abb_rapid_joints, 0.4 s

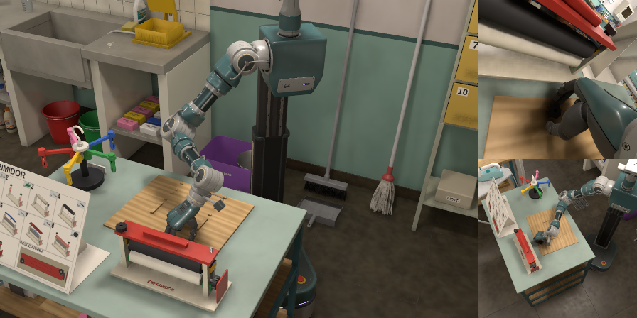R joints 5 45 -9 98 9 -89 82, 466 -452 29, 0 0 -100, 31 -95 0, 44, tips 15 17 124, 24 76 125, 6 76 125, -10 40 66, -22 39 59. Torso joints 815. Base. Camera 1716 -588 1171, -81 20 -55, 23 97 2
MoveAbsJ [5.1,45.3,-8.9,97.6,8.5,-89.5,82.4], vmax, fine, tool0;
g_MoveTo 44.4;
Set_thumb [14.6,16.9,124.1];
Set_index [23.7,76.4,125.2];
Set_middle [6.1,76.1,125.0];
Set_ring [-9.8,40.2,65.8];
Set_little [-21.7,39.0,59.3];
Set_torso [815.2];
Set_base [0.0,0.0,0.0];

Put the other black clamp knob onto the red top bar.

g_MoveTo 32.1;
Set_thumb [14.7,23.8,124.2];
Set_index [23.6,69.4,125.2];
Set_middle [6.0,69.6,125.0];
Set_ring [-9.9,40.3,65.7];
Set_little [-21.2,38.9,58.7];
Set_base [0.0,0.1,0.0];
